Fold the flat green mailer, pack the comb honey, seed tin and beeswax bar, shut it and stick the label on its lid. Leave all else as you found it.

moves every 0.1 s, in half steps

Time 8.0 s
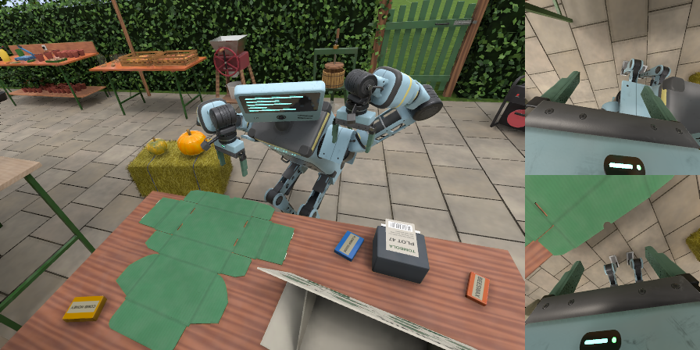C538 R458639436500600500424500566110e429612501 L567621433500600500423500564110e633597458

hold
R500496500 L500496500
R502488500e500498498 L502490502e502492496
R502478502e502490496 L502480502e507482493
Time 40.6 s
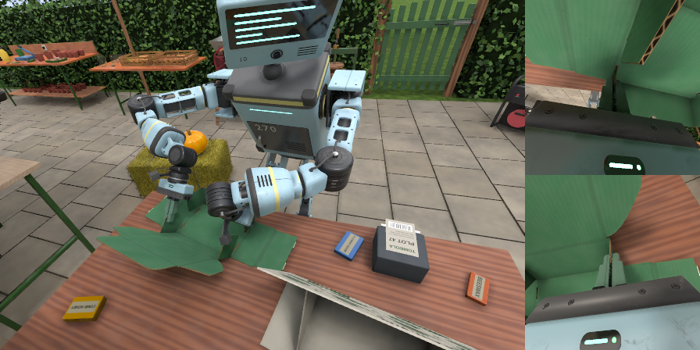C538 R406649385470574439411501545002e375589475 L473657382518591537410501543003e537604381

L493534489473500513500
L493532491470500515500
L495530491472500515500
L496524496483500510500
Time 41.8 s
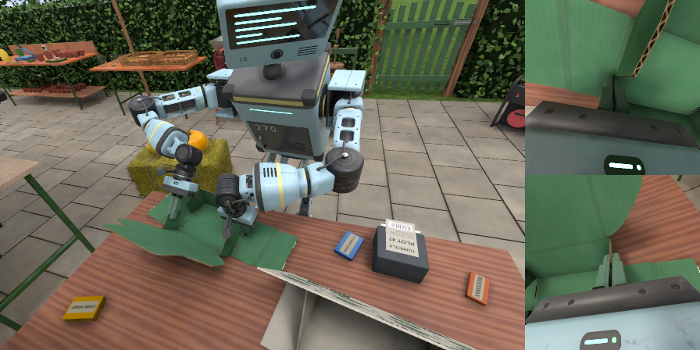C538 R407649389467568434411501545002e374591478 L471662379509598516410501544003e543604379

R517542530
R517550530e500508500
R516556526
R512560521
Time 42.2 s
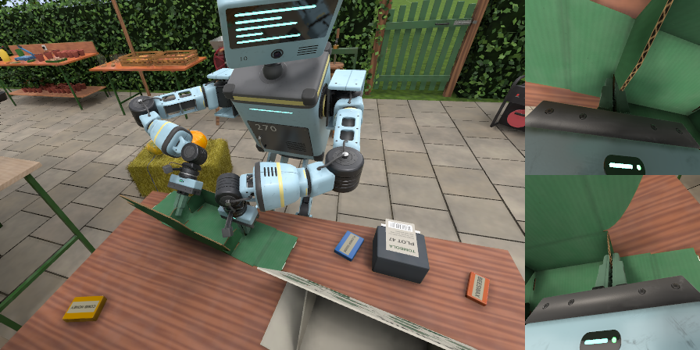C538 R410652394467567434411501546003e373592479 L471662379509598515410501544002e543604379

R508562517
R505554509
hold
L498508498500500502500
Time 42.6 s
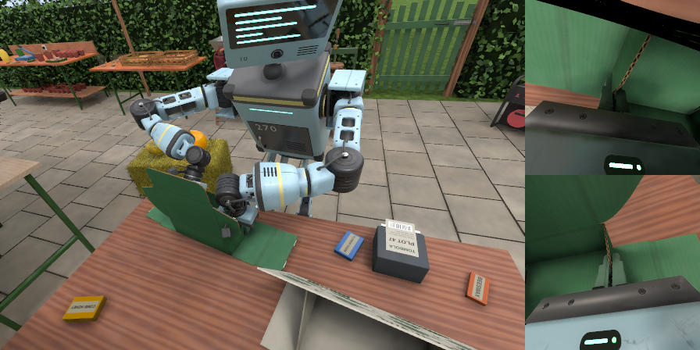C538 R412656396467568434410500544003e374595478 L471662380508598516410501544002e543604379

hold
R496524500
L498506496500500502510
R496522500 L498504496500500502507
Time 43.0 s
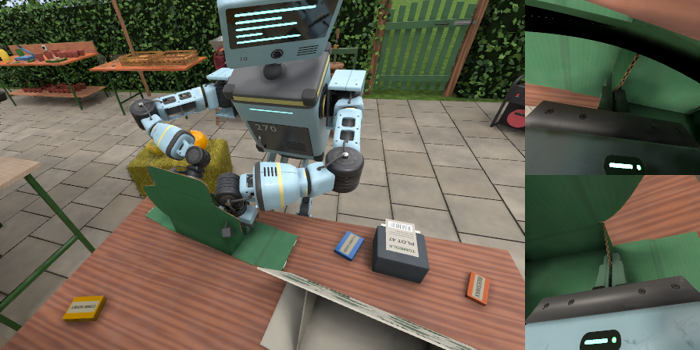C538 R412657396468568434410500544002e374595478 L471662380508598516410501543005e543604379

R496520500 L498496496500500502511
R496518500 L500480498498500502500
L500464500494500503500
L502440502485500507500
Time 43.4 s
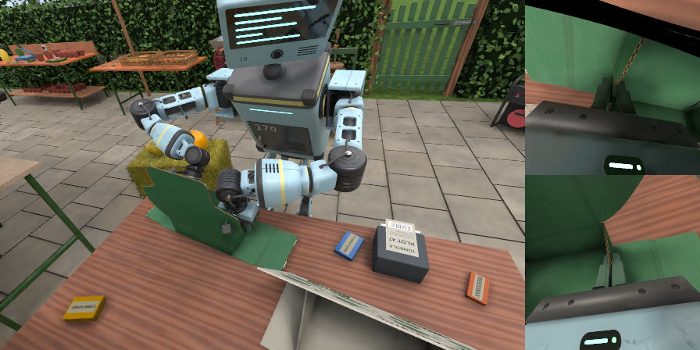C538 R412657396468569435410500544002e373594478 L471658379506599513410500543016e545602379

R496518500 L508422503481500508500e527448489
L521432492483500508500
L536456477487500507495
L556490461
